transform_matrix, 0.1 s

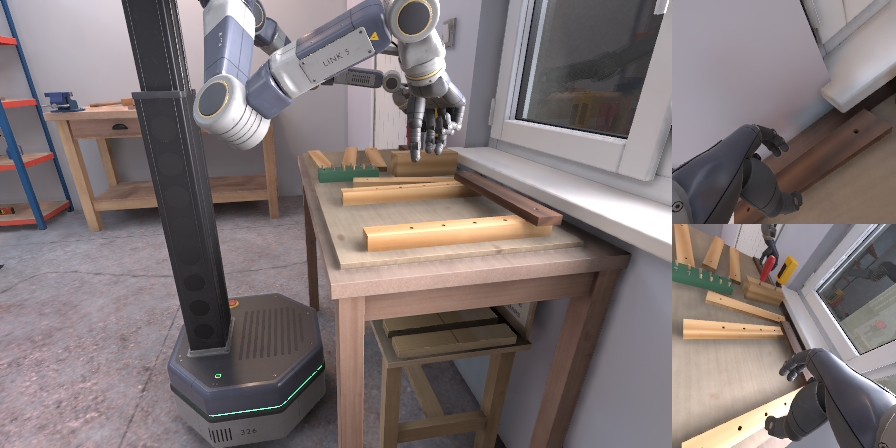R 417 -421 940, 1 0 -100, 72 70 0, 60, tips 15 9 124, 24 84 125, 6 84 125, -10 40 66, -22 39 59. L 676 263 835, -1 0 -100, -100 1 1, 59, tips 14 -10 124, 24 -84 125, 6 -85 125, -10 -40 66, -21 -39 60. Base. Camera 167 -1022 1065, 13 91 -39, 99 -15 -2
right matrix: -0.696 0.718 0.007 0.417 0.718 0.696 -0.002 -0.421 -0.006 0.003 -1.000 0.940; gripper: 0.060; thumb: 0.015 0.009 0.124; index: 0.024 0.084 0.125; middle: 0.006 0.084 0.125; ring: -0.010 0.040 0.066; little: -0.022 0.039 0.059
left matrix: -0.014 -1.000 -0.011 0.676 -1.000 0.014 -0.001 0.263 0.001 0.011 -1.000 0.835; gripper: 0.059; thumb: 0.014 -0.010 0.124; index: 0.024 -0.084 0.125; middle: 0.006 -0.085 0.125; ring: -0.010 -0.040 0.066; little: -0.021 -0.039 0.060
base: 0.000 0.000 0.000

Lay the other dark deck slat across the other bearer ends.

right matrix: -0.708 0.706 -0.002 0.414 0.706 0.708 0.003 -0.421 0.003 0.001 -1.000 0.940; ring: -0.010 0.040 0.065; little: -0.021 0.038 0.059
left matrix: 0.029 -1.000 0.000 0.681 -1.000 -0.029 0.002 0.262 -0.002 0.000 -1.000 0.815; thumb: 0.015 -0.010 0.124; little: -0.022 -0.039 0.059
